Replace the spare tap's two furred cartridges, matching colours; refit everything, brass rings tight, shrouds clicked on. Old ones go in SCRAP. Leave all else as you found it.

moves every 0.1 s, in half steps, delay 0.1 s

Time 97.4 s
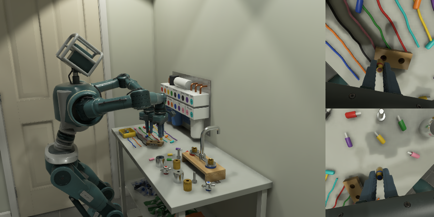C514 R492637636500600500460500408015e475567565 L475643675500600500592500460014e432569734

R416496550e510480543 L430474569
R419496548e509478549 L428484570
R431498541 L427492571e433484567
R445498532 L427496569
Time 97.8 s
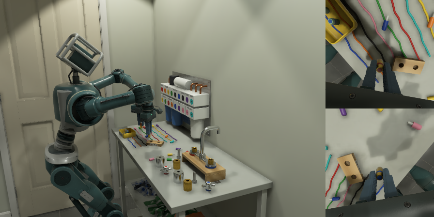C514 R475636646500600500460500408015e477564574 L461636689500600500592499460014e420564750

R469498519 L437496558
R490500506 L451500547
L474500526
hold
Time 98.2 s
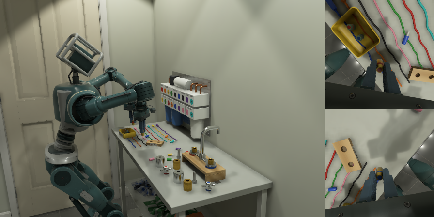C514 R467635651500600500460500408015e478562579 L448635701500600499592500460014e407563761

L500500500
R500500500
hold
B500498500
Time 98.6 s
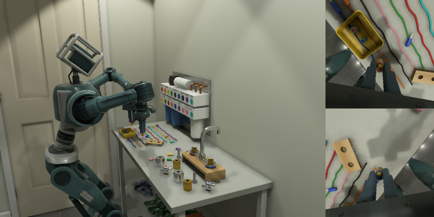C514 R467636651500600500460500408015e478562579 L447635702500600500592500460014e406563762

B500496500
B500493500
B500490500
B500487500
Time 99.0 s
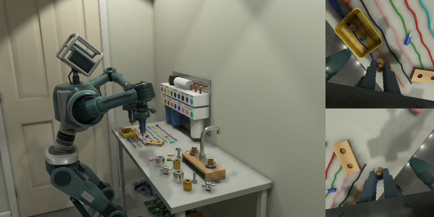C514 R468636649500600500460500408015e478562578 L448636700500600500592500460014e406563761

B500485500
B500482500
B500480499
B500477499
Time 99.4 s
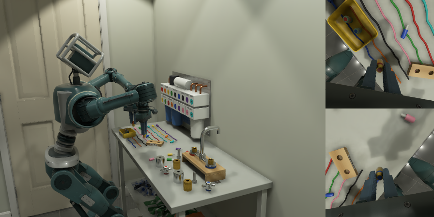C514 R470636643500600500460500408015e481562572 L450636694500600500592500460014e408563755

B500474500
B500472500
B500470500
B500469499
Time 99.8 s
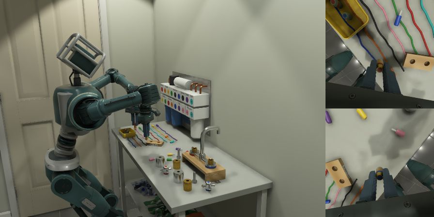C514 R474636634500600500460500408015e484562562 L454636685500600500592500460014e412563745

B500467500
B499465500
B499463500
B500462499
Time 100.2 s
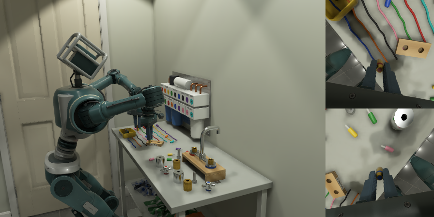C514 R479636619500600500460500408015e489562549 L459636670500600500592500460014e417563732

B500461499
B500460499
B500459500
B500459500
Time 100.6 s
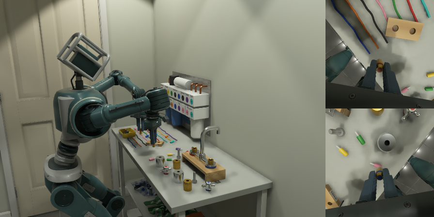C514 R485636603500600500460500409015e495562533 L465635655500600500592500460014e424563717

B500459500
B500459499
B500459499
B500459500
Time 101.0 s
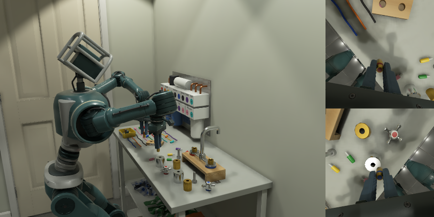C514 R492636587500600500460500409015e501562517 L472635638500600500592500460014e430563701

B500459500
B499460500
B499461499
B500462499
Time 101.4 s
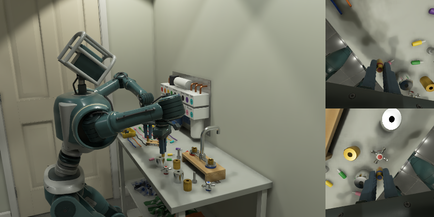C514 R498636571500600500459500409015e507562501 L478636622500600500592500460014e436563685

B500464499
B500465500
B500467500
B500468500
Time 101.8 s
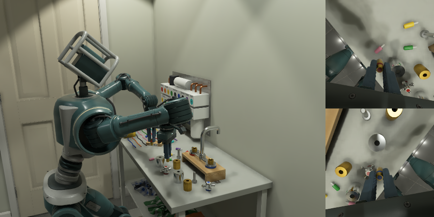C514 R503636557500600500459500409015e512562486 L483635608500600500591500460014e442563670

B500470500
B500473500
B500475499
B500477499
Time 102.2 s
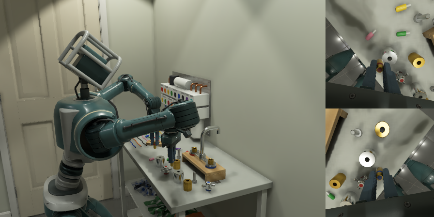C514 R507636545500600500459500409015e517562475 L488635597500600500591500460014e446563659

B500480500
B500483500
B500485500
B500488500
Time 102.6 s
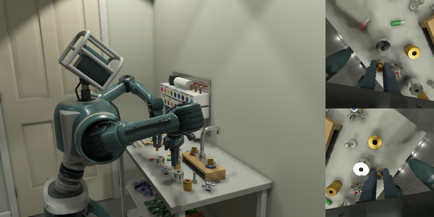C514 R510636538500600500459500409015e520562466 L491635589500600500591500459014e449563650

B500490500
B500493500
hold
hold
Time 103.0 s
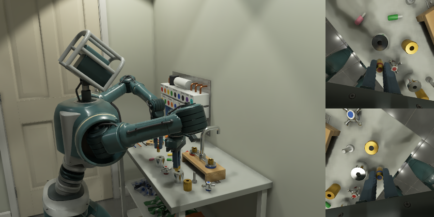C514 R512636534500600500459500409015e522562462 L492635585500600500591500459014e451563646

hold
R525496517 L529498508
R552494534 L559494515
R574492551 L585494523
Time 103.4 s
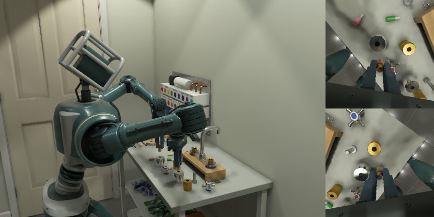C514 R515635536500600500459500409015e522562463 L496635587500600500591500459014e452563646

R583490557 L594494526
R588490558 L600494528
R589492560 L602494528
R588494558501498497500 L602494528
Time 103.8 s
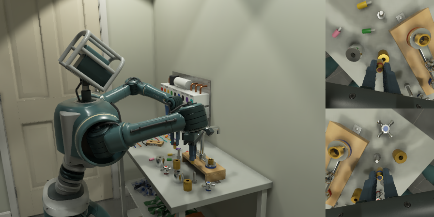C514 R532633548499600500459499409015e524564473 L515634592499600500591501460014e459565641

R586492559 L600494528499498498500
R574494551 L586496524
R559498541 L568500519501500497500
R535500523 L539500509
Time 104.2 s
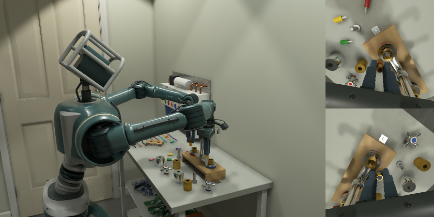C514 R549632559500600500460500408015e524568487 L535633597499600499592501460014e468569633

hold
L500498500
R499500498500500500500
R500502500 L501502502
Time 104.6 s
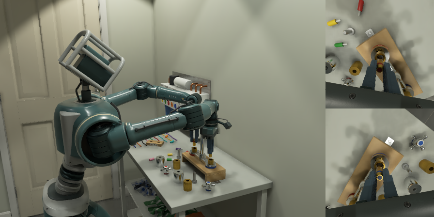C514 R552632561500600500460500408014e524569492 L538633598500600500592500460014e470570630

R500520500 L501520502
R500536500 L501538502
R501542497 L500542500
R502538499 L502538499
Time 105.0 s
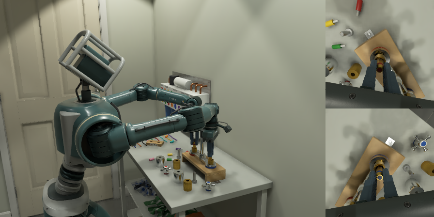C514 R552637561500600500460500408014e524571492 L538638598500600500592500460014e470572630

R499542498 L500540500e503512498
R500548500 L500548500
R499536498 L500538500
R500536500
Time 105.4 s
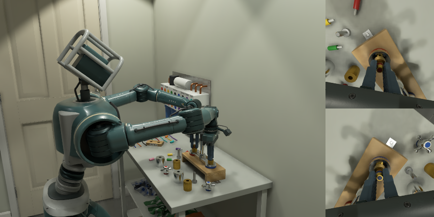C514 R552640561502600501460501409015e525573492 L538641598501600500592499460014e471573629

hold
hold
R497518499 L498518501
R498504501498498504515 L498504501499500503515
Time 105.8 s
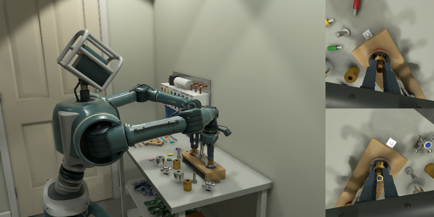C514 R552640561501600501460501409015e525574492 L538641598501600500592499460014e471573629

R497502499 L498502501
R500498500 L498498501
hold
R500494500 L500494500500498500500
